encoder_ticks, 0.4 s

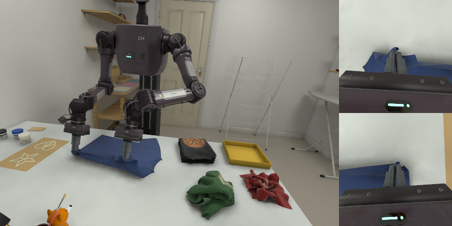R joints -3 5 -14 95 -2 -74 17, 486 -155 64, 29 1 -96, 0 -100 0, 3. L joints 30 31 -48 91 -63 -58 108, 513 134 107, 34 0 -94, 0 -100 0, 3. Torso joints 828. Base. Camera 1092 452 548, -91 -22 -34, -26 96 7
2014,2110,1885,3133,2031,1201,2238,3,2395,2399,1506,3081,1328,1386,3281,3,828,0,0,2048

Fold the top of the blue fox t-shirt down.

1932,2174,1838,3219,2079,1279,2261,0,2328,2503,1447,3259,1445,1342,3296,1,827,0,0,2048
